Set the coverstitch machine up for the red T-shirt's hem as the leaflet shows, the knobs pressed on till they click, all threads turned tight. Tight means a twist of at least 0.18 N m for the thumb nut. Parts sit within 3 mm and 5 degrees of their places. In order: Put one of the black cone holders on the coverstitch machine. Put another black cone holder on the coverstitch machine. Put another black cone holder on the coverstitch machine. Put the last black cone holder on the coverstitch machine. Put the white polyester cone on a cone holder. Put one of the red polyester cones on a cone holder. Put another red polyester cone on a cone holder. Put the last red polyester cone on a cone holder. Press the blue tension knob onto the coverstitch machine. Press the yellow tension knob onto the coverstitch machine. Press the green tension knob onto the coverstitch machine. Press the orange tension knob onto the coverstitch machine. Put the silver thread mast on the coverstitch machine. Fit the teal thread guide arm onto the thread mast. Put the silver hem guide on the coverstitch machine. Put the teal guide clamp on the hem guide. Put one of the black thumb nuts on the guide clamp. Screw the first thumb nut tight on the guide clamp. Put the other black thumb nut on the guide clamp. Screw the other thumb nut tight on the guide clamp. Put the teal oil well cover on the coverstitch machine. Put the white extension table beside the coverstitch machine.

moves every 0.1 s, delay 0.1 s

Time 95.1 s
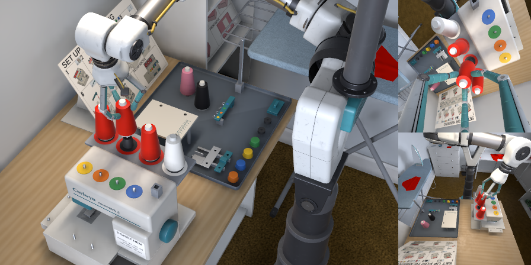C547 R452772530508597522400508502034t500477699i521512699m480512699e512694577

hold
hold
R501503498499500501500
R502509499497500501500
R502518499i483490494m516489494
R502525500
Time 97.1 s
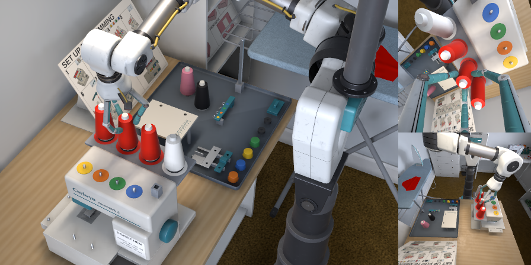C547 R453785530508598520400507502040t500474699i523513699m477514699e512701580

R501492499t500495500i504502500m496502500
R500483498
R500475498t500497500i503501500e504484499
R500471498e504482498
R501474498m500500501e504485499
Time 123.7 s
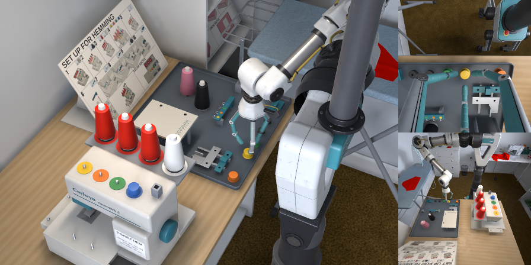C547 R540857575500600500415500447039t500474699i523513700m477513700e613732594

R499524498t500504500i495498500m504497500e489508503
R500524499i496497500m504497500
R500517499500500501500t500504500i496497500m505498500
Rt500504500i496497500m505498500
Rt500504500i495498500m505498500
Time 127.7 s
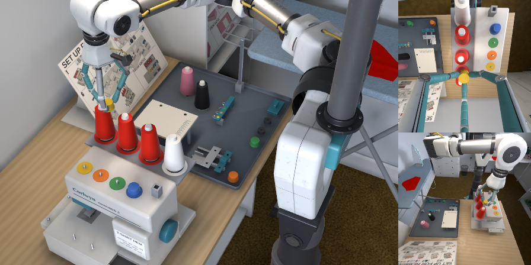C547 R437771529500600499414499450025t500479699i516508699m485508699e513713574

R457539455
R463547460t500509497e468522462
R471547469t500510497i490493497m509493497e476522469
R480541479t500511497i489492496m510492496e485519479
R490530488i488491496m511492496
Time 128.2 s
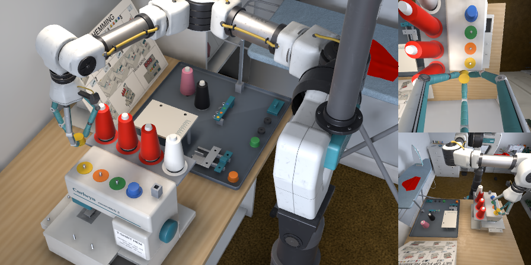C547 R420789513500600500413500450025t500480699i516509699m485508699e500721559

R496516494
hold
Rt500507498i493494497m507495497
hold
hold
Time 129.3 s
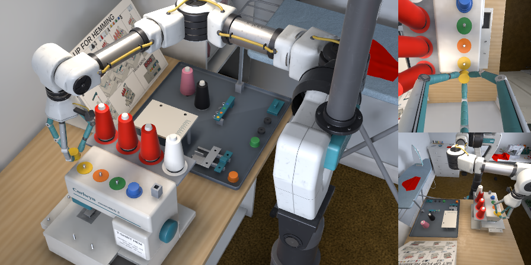C547 R419794511499600499413499450025t500479699i517508699m484508699e500723558

R519505488
R519505488
R514506491
R508506494
R503506496
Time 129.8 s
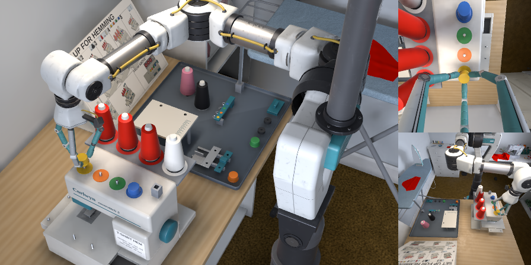C547 R425796508500600500413500451025t500479699i517508699m484508699e501725560

R501507498m506495498
R500507498
R500507499
R500505499
hold
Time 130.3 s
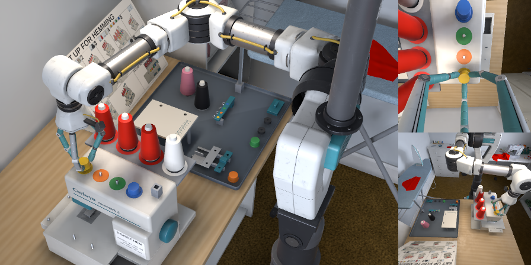C547 R425799508500600500413500451025t500479699i516508699m484508699e501727560

hold
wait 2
R501504498t500513496i486489494m514490494
R501510498t500521493i476484490m523484490
R501515499t500523492i474482488m525483489
R501517499t500525491i472481487m526483488
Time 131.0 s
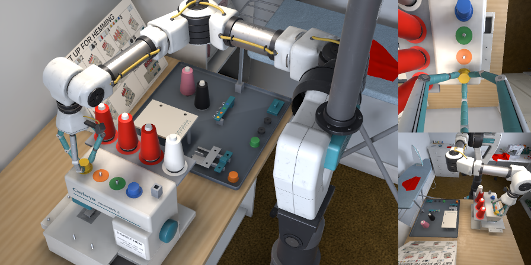C547 R425800508499600500413499451023t500480698i516508699m486508698e501728560

R501517499t500528489i469479484m529481486
Rt500530489i463479481m536480482
Rt500531488i461479480m537479481
R501515499
hold
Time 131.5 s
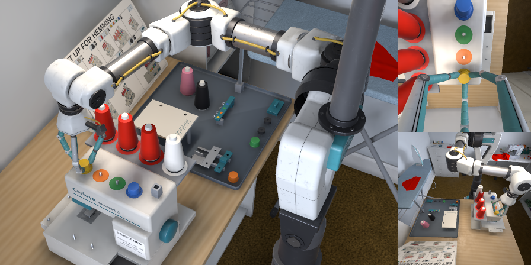C547 R425801508499600500413499451022t500480697i515508698m487508697e501728560

hold
R501509499
R501504499
R501499499
R501496498
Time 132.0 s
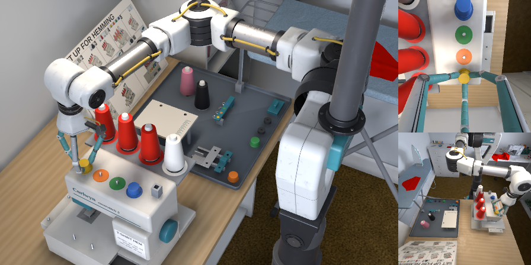C547 R425801508499600500413499451022t500480697i515509698m487508697e501728560

R501495498
hold
hold
R501496498500499500500t500524492i471483486m528484487
Rt500508498i490494497m510494497
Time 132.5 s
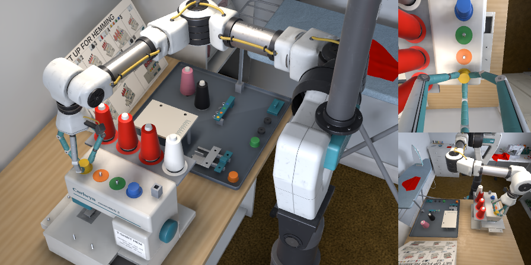C547 R425801508500600500413500451022t500480698i515509698m487508697e502728560

Rt500499500i501500500m499500500
R501496499t500499500i501501500m499501500
R501496499t500499499i501501499
R501496499t500499499m500501499
R501494498e498494499
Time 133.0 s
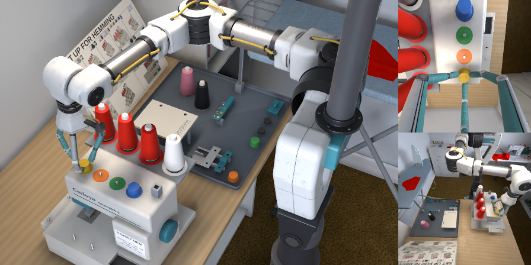C547 R425800508500600500413500450028t500477697i518511698m485510698e501727560

R501490498
R501488498t500501500
R501488499t500501501i503502501m496502501
R501491499t500499502i504502501m495502502
Rm495502502
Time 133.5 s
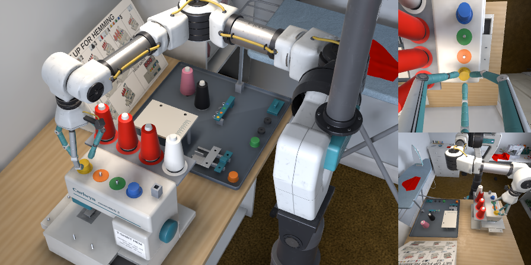C547 R426796508500600500413500450034t500476699i520512699m481512699e501725560

Rt500498501m497501501
hold
Ri501500500
hold
Re501494501
Rm499500500e500484500
Re499473500
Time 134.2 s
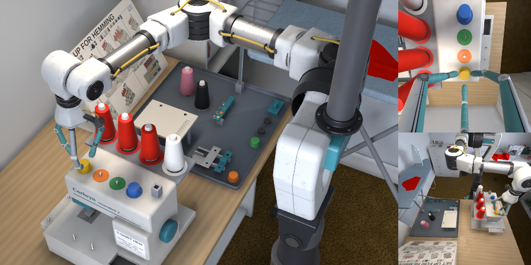C547 R425795508500600500413500450037t500475699i522512699m479512699e501723560

Re500468498
hold
hold
hold
hold
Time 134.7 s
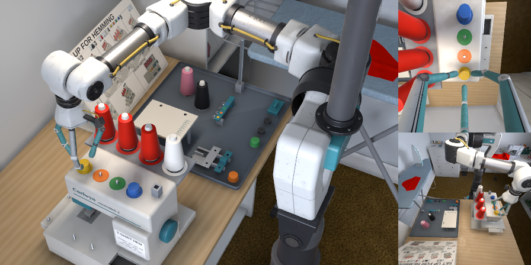C547 R426795508500600500413500450037t500475699i522512699m478512699e501714560

R501498499
R503489501e503492503
R506478504t500498500i501501500m499501500e506485506
R515464513
R524455522t500499500
R533451532
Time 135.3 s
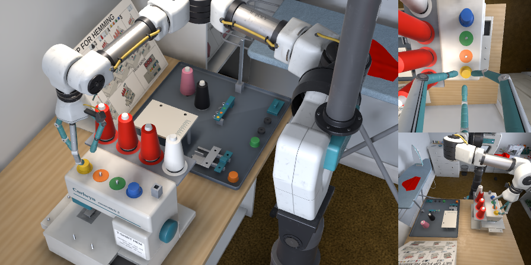C547 R428789510500600500413500450040t500473699i523513699m477513699e505709564

R539453539
R544459544
R547468547e550485541
R550481549e554491541
R551494550
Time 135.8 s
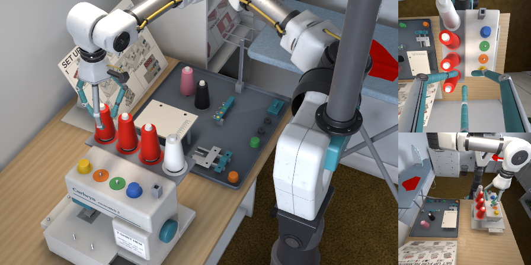C547 R446771529499600500413499450040t500474699i523513699m477513699e523701580

R551509549501499499500
R550521548
R549531544
R548537541
R548541537500499500500e557524523
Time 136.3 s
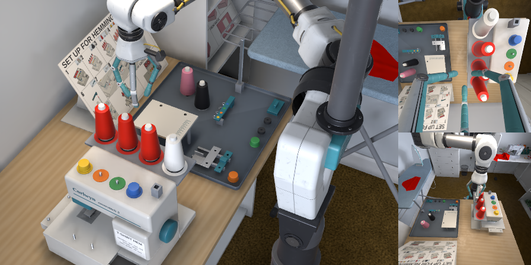C547 R464778547499600500414500450040t500474699i523513699m477513699e546707594

R547545535e556524519
R548547533e556522515
R548548531
R549548529
R550547527500499500500
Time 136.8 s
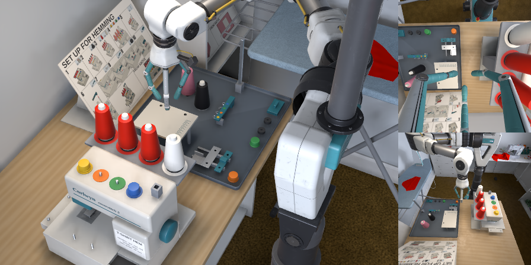C547 R483797561499600500414499449040t500474699i523513699m477513699e568716600

R551547525
R552546524
R554546523
R555546522
R556545521
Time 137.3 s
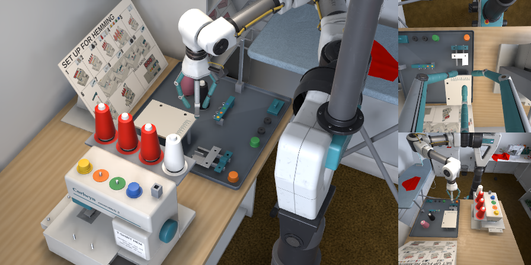C547 R503816572499600500414499448040t500474699i523513699m477513699e591724600

R556545520501499499500
R556544519
R557545518
R557545518
R556546517
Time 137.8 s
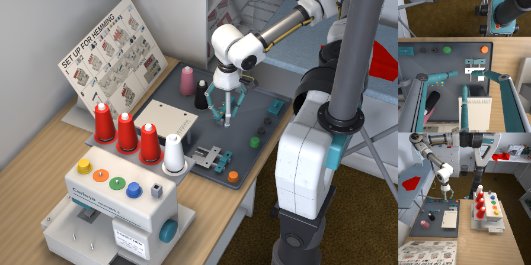C547 R526834580500600500415500447040t500474699i523513699m477513699e611726595

R553547515
R548547513500499500500
R536542509
R524534506
R512521502
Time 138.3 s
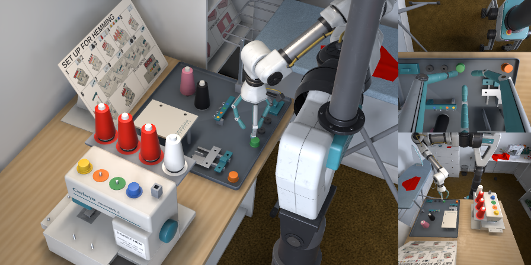C547 R545853586500600500415500447040t500474699i523513699m477513699e619727592

R504510500
hold
hold
hold
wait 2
R500508500
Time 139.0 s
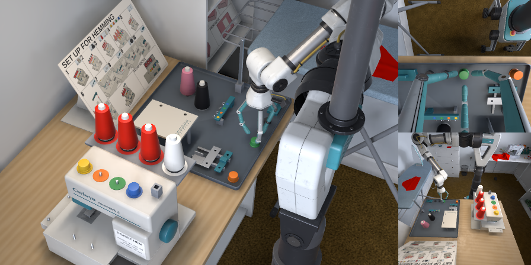C547 R547857587500600500415500447040t500474699i523513699m477513699e618727592

R500517501t500502500i498499500m502499500
R500524501t500505500i496498500m504498500
R500524501i496498500m504498500e484506506
R500516500t500505500i496498500m504498500
R499508499500500501500t500505500i496498500m504498500
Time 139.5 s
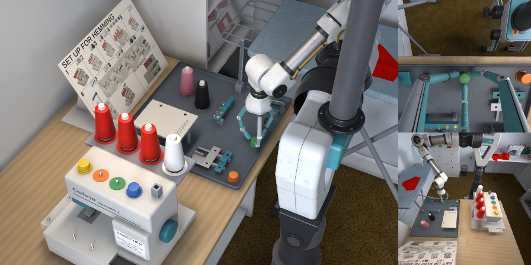C547 R546865587500600500415500447029t500480699i518511699m482511699e613730594

Rt500505500i496498500m504498500
R501500498t500502499i497498499m503498499
Rt500505498i492495497m508495497
Rt500509497i487492495m514492495
Rt500510497i487492495m514492495
hold
R500494499
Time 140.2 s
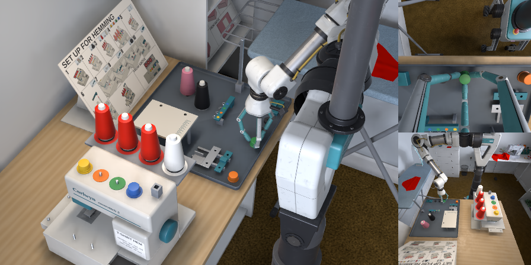C547 R546866587500600500415499447025t500481699i517510699m483510699e613729594

R498485498
R490474495
R478464490
R466457484
R457452480
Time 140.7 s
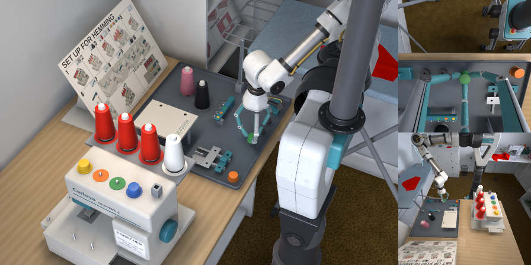C547 R541856585499600500415499447025t500481699i517510699m483510699e614728594

R452449478500501500500
R450447477
R450447476
R449446475
R450447475e460493509
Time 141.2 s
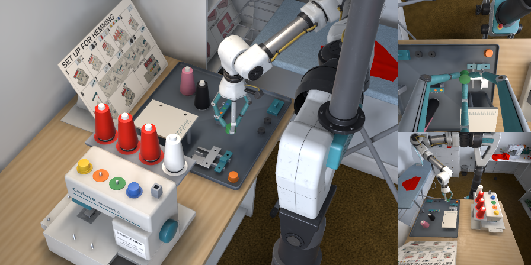C547 R521836577499600500415499448025t500481699i516510699m484510699e603727597

R450447475500501500500e458488509
R451447474e455488507
R451446473e452486505
R452446472i488491496m512493496
R452446472500501500500
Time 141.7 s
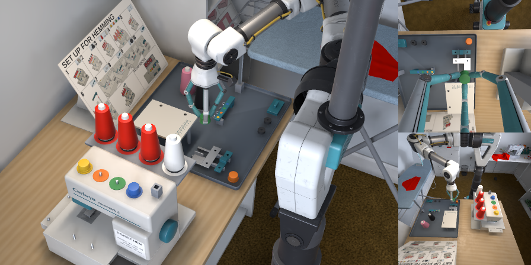C547 R501815567499600500414499448025t500481699i516510699m484510699e584722600

R453447471
R454446469t500508498i490493497m509494497e450478496
R455446467t500506498i492494497m507495497e451474494
R457446465500501500500e451472491
R459446462m507496498
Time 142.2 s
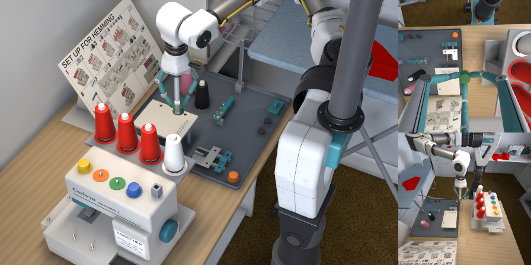C547 R483794556499600500414499449025t500481699i517510699m484509699e563714599

R461447458
R463450454
R465454449
R467463443499501500500
R467474438e448480471
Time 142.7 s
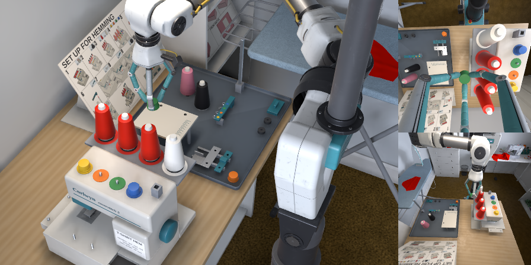C547 R467775538500600500413500450025t500481699i517510699m484510699e541703591

R466489435e445488467
R463502435e444496464
R462516437e446505463
R461526441500501501500
R463535447
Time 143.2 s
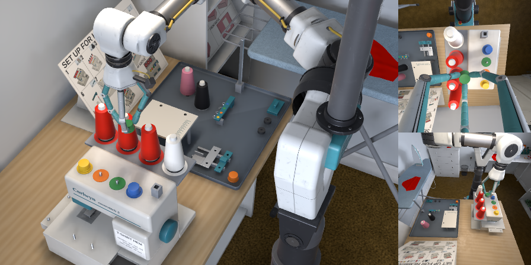C547 R452776513500600500413500451025t500481699i517510699m484510699e518701576

R466542453
R472543463
R482540475t500507498i492493497m508495497
R490529486
hold
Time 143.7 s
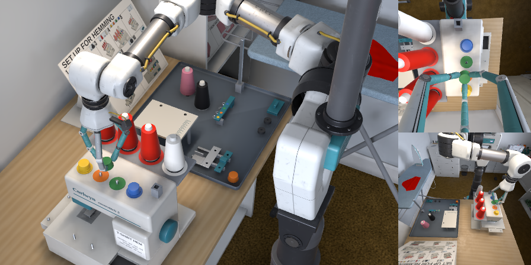C547 R442792499500600500413500451025t500481699i517509699m484509699e506710565

R499506498i492494497m507495498
hold
hold
hold
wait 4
R508501494
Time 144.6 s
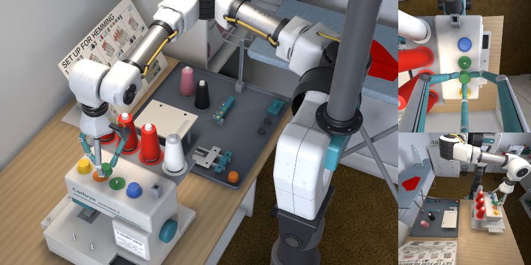C547 R441794499499600500413499451025t500481699i517509699m484509699e505711565

R515503490e502497502
R521504486e502497502
R521504486e501499501
R516504489
R509505494
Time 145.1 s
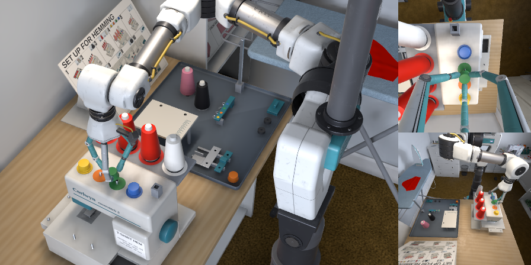C547 R447796495499600500413499451025t500481699i517509699m484509699e506711566

R504506497
R501507498
R501507498
R500507498
R501506499
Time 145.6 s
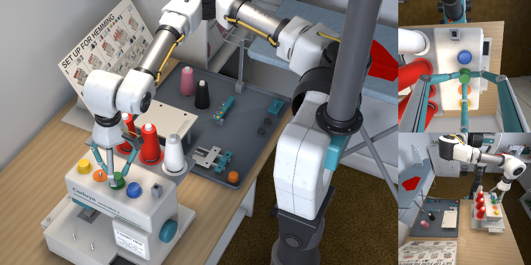C547 R448798495499600500413499451025t500481699i517510699m484509699e506713566

hold
Ri491493497m509495497
R501499498
hold
hold
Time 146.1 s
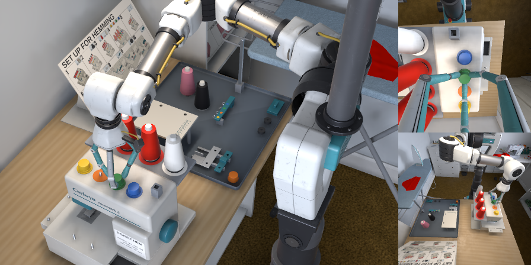C547 R448800495499600500413499451025t500481699i516510699m484509699e506713566

R501504498t500514496i483488493m517490494
R501510498t500523492i473482487m528484488
R501515499t500525491i470481485m530482486
R501518499t500526490i469480485m531482486
R501518499t500529489i465480483m535480483
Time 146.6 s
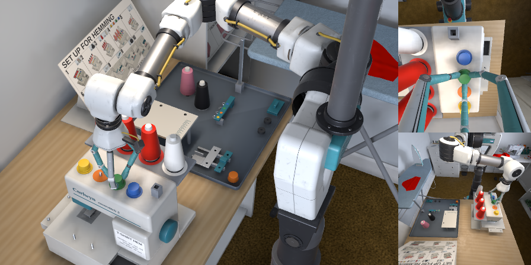C547 R448801495498600500413498451023t500482698i515509698m485509698e506714566

Rt500531487i463478481m537479481
Ri463478481m536479482
hold
hold
R502509499
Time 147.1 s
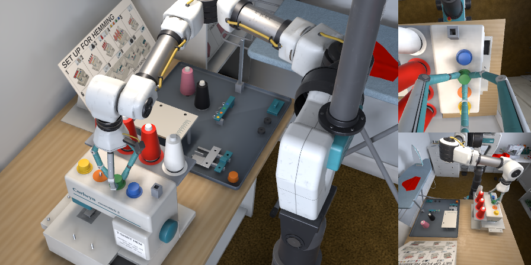C547 R448801495498600500413498451023t500481697i515509698m486509696e506715566

R502504499500500498500
R501499498
R501496498
R502496498
R502496498
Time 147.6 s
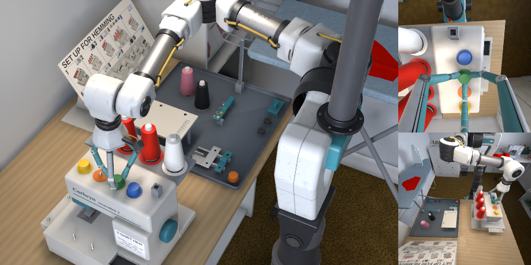C547 R448801495499600500413499451022t500482697i515509698m485509697e506714565

hold
hold
Rt500516495i480489492m520488492
R501497498500499500500t500499500i500499500m501500500
Ri501500500m499500500
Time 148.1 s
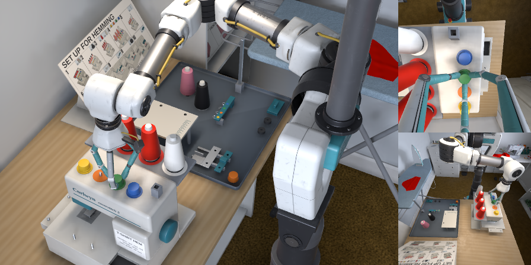C547 R448800495499600499413499451024t500481698i516510698m484509698e506714566

R501497499501500500500t500499500i501500500m499501500
R501497499t500499500i501500500
R500497499m500500499
R500494498500501500500i500500499
R500490498t500501499
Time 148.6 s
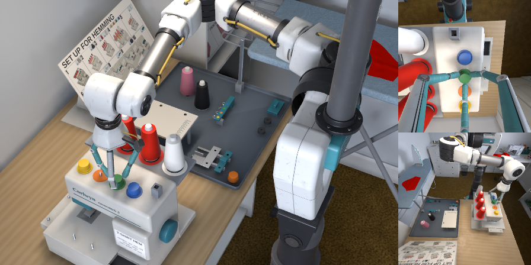C547 R448799495499600500413499451029t500479698i518510698m482511697e506714566

R501488499
R501488499t500499501i502501501m499500501
R501491499t500497501i503502501m497501501
Rt500496502i503502501m497502502
Rm497502501
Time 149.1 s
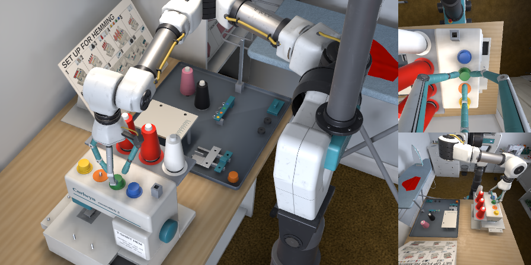C547 R449796495499600500412499452035t500476699i521512699m479512699e506712566

Rt500498501m498501501
hold
Ri501501500
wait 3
R501500498
hold
hold
Re501486499
Re500466493
Re500448487
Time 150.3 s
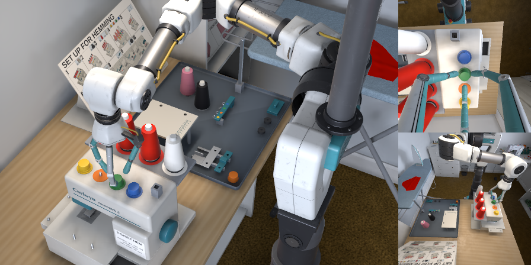C547 R449796495499600500412499452037t500475699i522513699m478513699e506708565

Re500439480
Re501438475
Re502439470
Re502442464
R500498499500500500500e502445460
